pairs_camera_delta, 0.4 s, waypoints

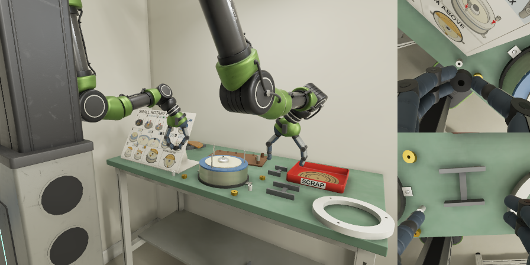R 318 96 872, 2 98 20, 84 10 -54, 100, tips 0 -59 146, 12 58 147, -12 58 147. L -101 59 1067, -5 98 20, 100 4 4, 17, tips 0 16 144, 12 -16 146, -12 -19 146. Base. Camera 409, -1 -98 -20

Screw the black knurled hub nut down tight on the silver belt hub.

R: position x=+0 y=+1 z=-1 grip=+1 thumb thumb_x=+0 thumb_y=-1 thumb_z=+0 index index_x=+0 index_y=+0 index_z=+0 middle middle_x=+0 middle_y=-1 middle_z=+0 | L: position x=+133 y=-1 z=-31 rotation rx=+0.1 ry=-3.8 rz=-0.8 grip=-15 thumb thumb_x=+0 thumb_y=-14 thumb_z=-6 index index_x=+0 index_y=+14 index_z=-5 middle middle_x=+0 middle_y=+14 middle_z=-5 | base forward=+0 left=+0 turn_left=+0.0
